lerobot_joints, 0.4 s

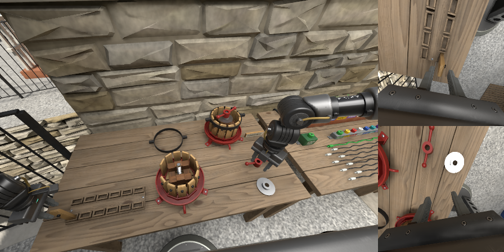R joints 101 53 -124 125 -65 -8 -145, 400 -350 211, 0 1 -100, -83 -56 0, 50. L joints 90 79 -121 117 -62 -13 -142, 332 500 152, 0 0 -100, -100 -7 0, 33. Torso joints 879. Base. Camera 129 -9 775, 68 -8 -73, -12 -99 0
{"right_j1.pos": 101.5, "right_j2.pos": 52.6, "right_j3.pos": -124.3, "right_j4.pos": 125.1, "right_j5.pos": -65.0, "right_j6.pos": -7.9, "right_j7.pos": -145.3, "right_grip.pos": 45, "left_j1.pos": 90.2, "left_j2.pos": 78.7, "left_j3.pos": -120.9, "left_j4.pos": 116.5, "left_j5.pos": -62.0, "left_j6.pos": -13.2, "left_j7.pos": -141.5, "left_grip.pos": 30, "t1.pos": 879.2, "forward.pos": 0.0, "left.pos": 0.0, "turn_left.pos": 0.0}

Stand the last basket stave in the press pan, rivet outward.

{"right_j1.pos": 101.5, "right_j2.pos": 52.7, "right_j3.pos": -124.3, "right_j4.pos": 125.1, "right_j5.pos": -65.0, "right_j6.pos": -7.9, "right_j7.pos": -145.3, "right_grip.pos": 45, "left_j1.pos": 86.3, "left_j2.pos": 77.0, "left_j3.pos": -121.9, "left_j4.pos": 114.0, "left_j5.pos": -57.3, "left_j6.pos": -14.5, "left_j7.pos": -143.6, "left_grip.pos": 30, "t1.pos": 879.2, "forward.pos": 0.0, "left.pos": 0.0, "turn_left.pos": 0.0}
